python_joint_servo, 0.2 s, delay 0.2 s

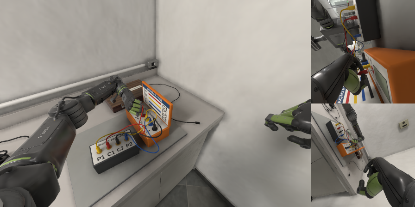R joints 47 47 2 132 -90 94 161, 387 -198 1191, 47 12 -87, 26 93 27, 14, tips 17 27 106, 17 68 108, 6 44 74, -10 40 66, -21 39 60. L joints 73 39 -72 39 -37 111 7, 528 235 1013, 24 -85 -48, 95 31 -7, 0, tips 17 -35 105, 19 -56 108, 6 -45 62, -10 -42 56, -22 -42 51. Torso joints 459. Base. Camera 105 29 1440, 74 26 -63, 33 -94 0
right.servo_j([0.812, 0.812, 0.034, 2.301, -1.566, 1.637, 2.802])
right.gripper.move(0.014)
right.move_thumb(0.017, 0.027, 0.106)
right.move_index(0.017, 0.068, 0.108)
right.move_middle(0.006, 0.044, 0.074)
right.move_ring(-0.010, 0.040, 0.066)
right.move_little(-0.021, 0.039, 0.060)
left.servo_j([1.278, 0.675, -1.264, 0.689, -0.652, 1.931, 0.119])
left.gripper.move(0.000)
left.move_thumb(0.017, -0.035, 0.105)
left.move_index(0.019, -0.056, 0.108)
left.move_middle(0.006, -0.045, 0.062)
left.move_ring(-0.010, -0.042, 0.056)
left.move_little(-0.022, -0.042, 0.051)
torso.move(0.459)
base.move(0.000, 0.000, 0.000)

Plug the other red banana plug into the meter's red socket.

right.servo_j([0.811, 0.813, 0.036, 2.303, -1.565, 1.637, 2.803])
right.move_thumb(0.017, 0.026, 0.107)
right.move_index(0.017, 0.067, 0.107)
right.move_middle(0.006, 0.044, 0.073)
right.move_ring(-0.010, 0.040, 0.065)
left.servo_j([1.278, 0.678, -1.262, 0.698, -0.649, 1.927, 0.124])
left.move_thumb(0.020, -0.051, 0.097)
left.move_index(0.023, -0.040, 0.098)
left.move_middle(0.006, -0.044, 0.063)
left.move_ring(-0.010, -0.042, 0.057)
